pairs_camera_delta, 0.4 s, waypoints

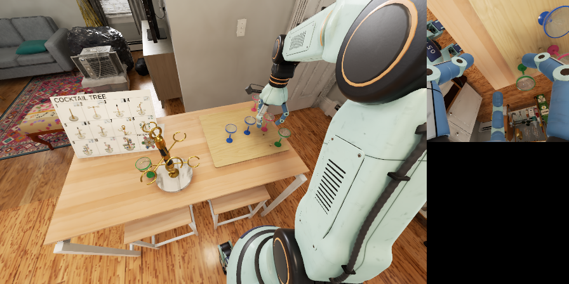R 213 -91 616, -1 70 71, 72 -49 50, 75, tips 0 -46 146, 39 23 146, -40 23 146. Base. Head -16 52. Camera 1550, 0 -62 -79

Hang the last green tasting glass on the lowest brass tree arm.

position x=+133 y=+19 z=+93 rotation rx=-0.4 ry=+13.4 rz=+12.9 grip=+1 thumb thumb_x=+0 thumb_y=+0 thumb_z=+0 index index_x=+0 index_y=+0 index_z=+0 middle middle_x=+0 middle_y=+0 middle_z=+0 | base forward=+0 left=+0 turn_left=+0.0
